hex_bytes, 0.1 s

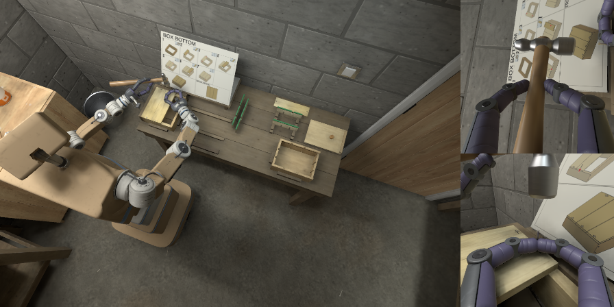R -361 1304 811, -56 3 83, 83 0 56, 0, tips 0 -6 130, 0 6 130. L -444 1201 803, 78 -16 61, 16 99 5, 15, tips 0 16 144, 0 -16 146. Base. Camera 1385, -1 95 31, 100 1 0

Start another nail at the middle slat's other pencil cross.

800800800800800800FFF800800800800800800800800800800800800FEA800800800800800800800800800
